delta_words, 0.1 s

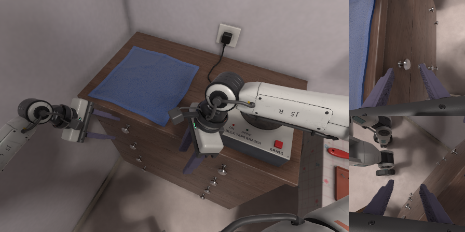R 36 523 187, -24 96 -17, -13 14 98, 60. L -223 616 339, 50 82 27, -20 41 -89, 60. Camera 718, 1 84 54, 100 -1 0

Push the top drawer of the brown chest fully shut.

R right 0 tipaway 0 L left 17 up 17 near 18 tipaway 0 open 7
